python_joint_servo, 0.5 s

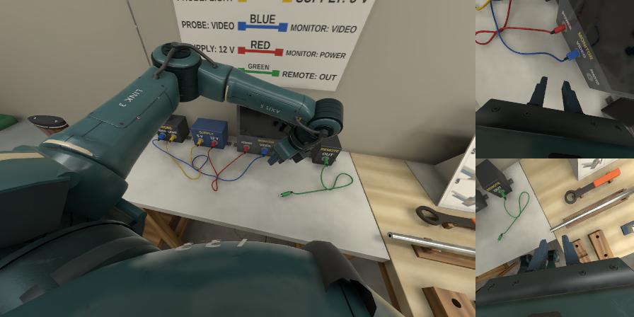R joints 115 73 -85 132 -82 97 -120, 366 -272 1090, 34 0 -94, 0 -100 0, 29. L joints 100 14 -105 96 -97 97 -36, 468 82 938, 20 38 -90, 90 -45 1, 30. Torso joints 369. Base. Head 26 46. Camera 102 36 1298, 62 31 -72, 44 -90 0
right.servo_j([2.009, 1.267, -1.478, 2.297, -1.430, 1.685, -2.102])
right.gripper.move(0.029)
left.servo_j([1.740, 0.250, -1.827, 1.667, -1.698, 1.696, -0.636])
left.gripper.move(0.030)
torso.move(0.369)
base.move(0.000, 0.000, 0.000)
head.move(0.459, 0.800)

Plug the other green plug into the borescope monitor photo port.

right.servo_j([2.008, 1.266, -1.479, 2.297, -1.430, 1.684, -2.102])
left.servo_j([1.731, 0.104, -1.842, 1.467, -1.471, 1.766, -0.185])
